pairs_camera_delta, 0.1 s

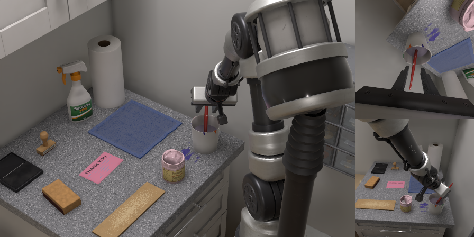R 88 -31 1848, -12 23 97, -99 -1 -12, 40. Camera 2149, -1 -79 -61

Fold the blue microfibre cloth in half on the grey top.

position x=+0 y=-6 z=-20 rotation rx=-0.4 ry=-0.5 rz=-0.5
